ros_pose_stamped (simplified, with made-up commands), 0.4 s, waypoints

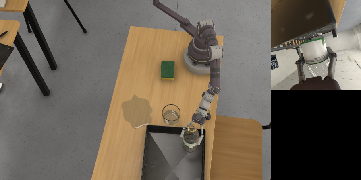R 355 302 105, 84 39 -37, -41 91 1, 61. Camera 827 681 1546, -27 -43 -86, -78 62 -6
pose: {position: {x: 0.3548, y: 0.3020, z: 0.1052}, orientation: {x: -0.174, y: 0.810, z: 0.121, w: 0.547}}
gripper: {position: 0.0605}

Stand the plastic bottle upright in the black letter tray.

pose: {position: {x: 0.3547, y: 0.3015, z: 0.1043}, orientation: {x: -0.174, y: 0.810, z: 0.121, w: 0.547}}
gripper: {position: 0.0916}
